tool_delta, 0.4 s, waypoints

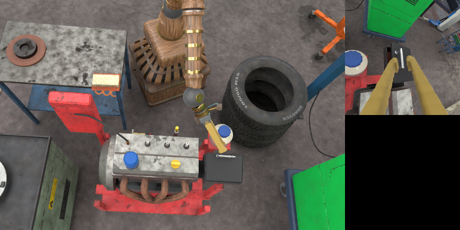R 357 1426 431, 53 68 -51, -2 -59 -81, 28. Camera 1678, 7 92 38, 100 -8 0

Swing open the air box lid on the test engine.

R497497576499500501500
